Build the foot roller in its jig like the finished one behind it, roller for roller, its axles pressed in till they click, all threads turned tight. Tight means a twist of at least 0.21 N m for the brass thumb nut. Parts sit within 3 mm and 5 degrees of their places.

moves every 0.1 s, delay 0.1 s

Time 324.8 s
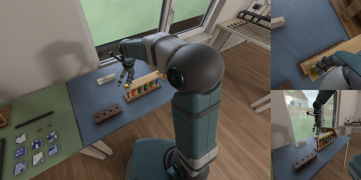C555 R482632355468580449543560567073t515503625i524591626m506591625e527538287

R510500498500442500500
R511501500500442500500
R511501502500442500500
R509500504500441500500
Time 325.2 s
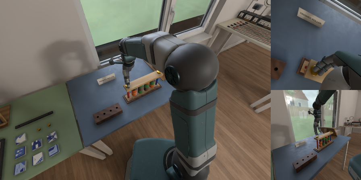C555 R488632354516580442478560577073t515503625i524591626m506591625e527539290

R508500506500441500500
R507500507500441500500
R506500509500440500500
R503500510500440500500
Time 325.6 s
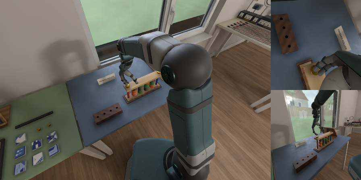C555 R492632358555580475428560534073t515503625i524591626m506591625e525541291

R501501510500440500500
R499502510500440500500
R497502510500440500500
R494502509500440500500
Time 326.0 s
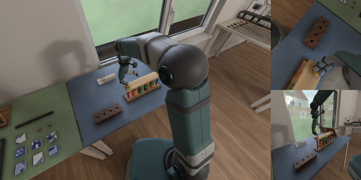C555 R492633364554580526428560466073t515503625i524591626m506591625e524541292

R492501507500440500500
R491501505500440500500
R491501504500440500500
R490502501500440500500
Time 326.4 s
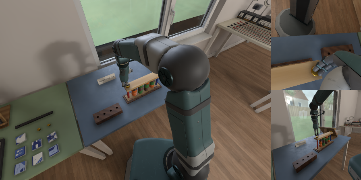C555 R487633368515580558480560423073t515503625i524591626m506591625e523540290

R490502499500445500500
R494501499500465500500
hold
hold
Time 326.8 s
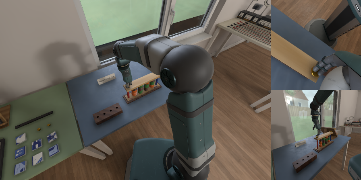C555 R483634368478580556530560426073t515503625i524591626m506591625e524539289

hold
R502508502500512500500
R504515503500525500500
R507513502500540500500
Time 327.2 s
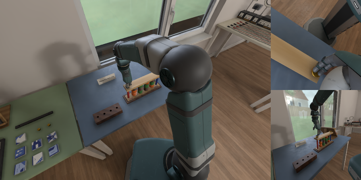C555 R483635369484580558521560423070t515503625i523587626m506590625e524540290

R509511503500551500500
R510510502501557500500i502509500m501504502
R511511501501559500500i502510499m501505502
R512512498501559500500i502511499m501505502
